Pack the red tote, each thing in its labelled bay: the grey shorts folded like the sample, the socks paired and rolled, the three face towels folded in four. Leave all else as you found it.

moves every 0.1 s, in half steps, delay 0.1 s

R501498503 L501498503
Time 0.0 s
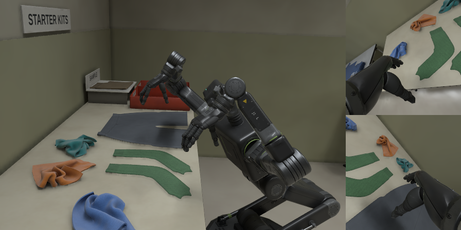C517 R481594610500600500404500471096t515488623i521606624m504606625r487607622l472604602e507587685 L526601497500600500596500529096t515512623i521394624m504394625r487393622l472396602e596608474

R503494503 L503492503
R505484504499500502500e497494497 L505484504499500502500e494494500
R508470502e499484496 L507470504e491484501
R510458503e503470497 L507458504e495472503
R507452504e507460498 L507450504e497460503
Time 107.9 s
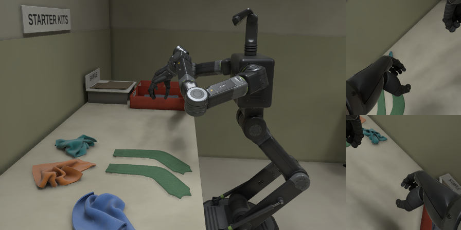C517 R486593683500600499400500490042t515518624i521575625m504575625r487576622l473578609e532579758 L485593631500600500599500489042t515481624i521425626m504425625r487424621l472422609e526580563

B501574501
B501573502
B501571502
B501569502
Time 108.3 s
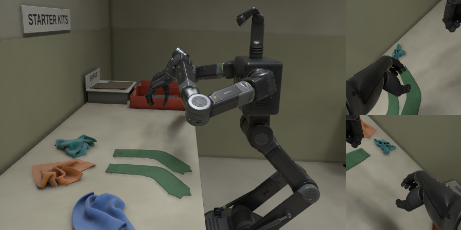C517 R485593652500600500401500490042t515518624i521575625m504575625r487576622l473578609e530579727 L485593600500600500599500489042t515481624i521425626m504425625r487424621l472422609e526580532

B500568501
B500566502
B501562502
B501560502
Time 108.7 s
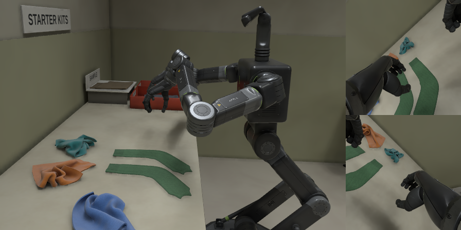C517 R484593627500600500401500490042t515518624i521575625m504575625r487576622l473578609e529579699 L484593575500600500599500490042t515481624i521425626m504425625r487424621l472422609e526580503

B501558501
B500554501
B500550501
B500547501
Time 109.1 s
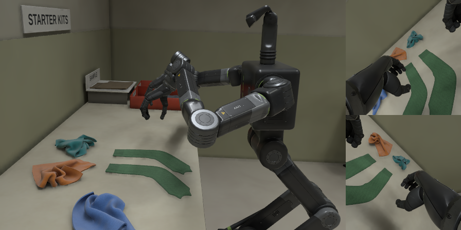C517 R484593603500600500401500489042t515518624i521575625m504575625r487576622l473578609e528579675 L484594551500600500599500490042t515481624i521425626m504425625r487424621l472422609e526580480

B501544501
B501540501
B501536501
B500532501
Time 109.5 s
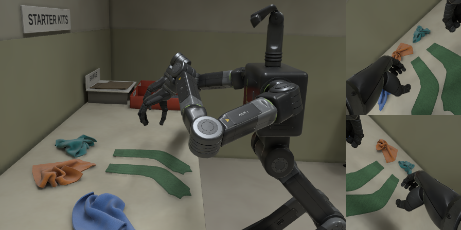C517 R483593582500600500401500489042t515518624i521575625m504575625r487576622l473578609e528579656 L484593530500600500600500490042t515481624i521425626m504425625r487424621l472422609e526580461

B500528501
B500524500
B500520500
B500516500
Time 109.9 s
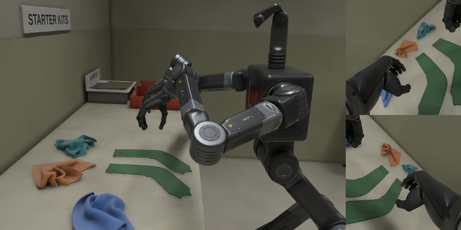C517 R483593572500600500401500489042t515518624i521575625m504575625r487576622l473578609e528579644 L484593520500600500600500490042t515481624i521425626m504425625r487424621l472422609e526580449

B500511501
B500506500
hold
hold
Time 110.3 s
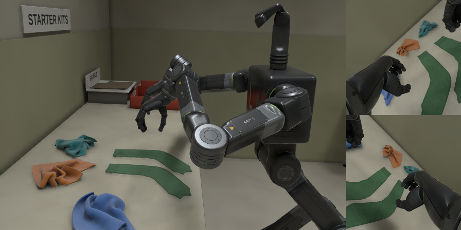C517 R483593567500600500401500489042t515518624i521575625m504575625r487576622l473578609e527579639 L484593514500600500600500491042t515481624i521425626m504425625r487424621l472422609e526580444

hold
hold
hold
R493502502t500501500m500499500r500499500l500499500 L511500506500504500500t500499500i500502500r500501500l500502500
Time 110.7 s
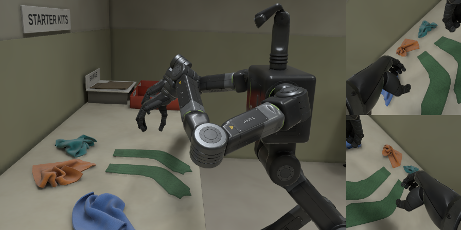C517 R483593567500600499401500489042t515518624i521575625m504575625r487576622l473578609e528579639 L484593515500600500600500490042t515481624i521425626m504425625r487424621l472422609e526580444

R480506508t500504500i500499500r500497500l500497500 L522504516500508500500t500497500r500503500l500503500
R463512515500502500500t501514497i500493499m500497499 L536510531500516500500t501487498i500507499m500503500
R452516518499504502500t500502500i500499500m500499500 L546514540499520502500t500498500i500502500m500500501
R441526521501504503500t501511498i500494499m500496499 L555522550501528503500t501490498i500507499m500503500
